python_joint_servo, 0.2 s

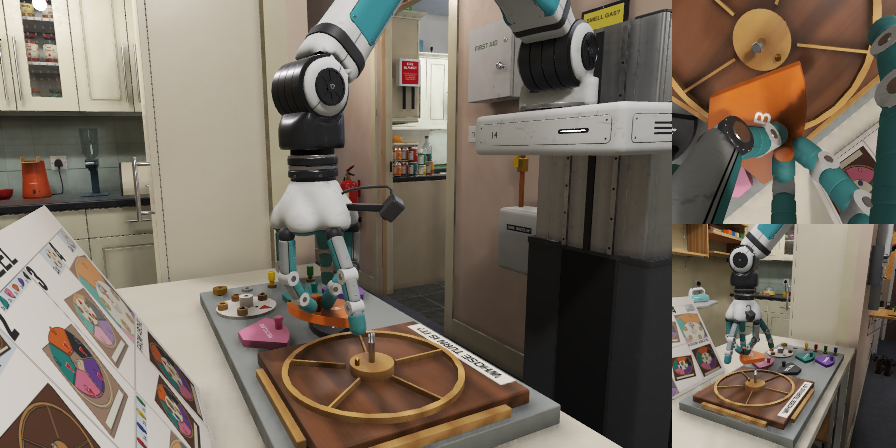R joints -16 52 87 0 41 28, 633 162 136, 0 0 -100, 98 -22 0, 7, tips 0 -9 146, 89 -29 145, 7 10 146, -8 11 146, -90 -29 145. Torso joints 838. Base. Camera 827 670 319, -39 -90 -16, -92 40 -3
arm.servo_j([-0.274, 0.910, 1.526, -0.002, 0.709, 0.493])
arm.gripper.move(0.007)
arm.move_thumb(0.000, -0.009, 0.146)
arm.move_index(0.089, -0.029, 0.145)
arm.move_middle(0.007, 0.010, 0.146)
arm.move_ring(-0.008, 0.011, 0.146)
arm.move_little(-0.090, -0.029, 0.145)
torso.move(0.838)
base.move(0.000, 0.000, 0.000)

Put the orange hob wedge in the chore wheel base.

arm.servo_j([-0.293, 1.009, 1.390, 0.008, 0.741, 0.835])
arm.gripper.move(0.000)
arm.move_thumb(0.000, 0.002, 0.139)
arm.move_index(0.089, -0.028, 0.146)
arm.move_middle(0.002, 0.002, 0.140)
arm.move_ring(-0.002, 0.002, 0.140)
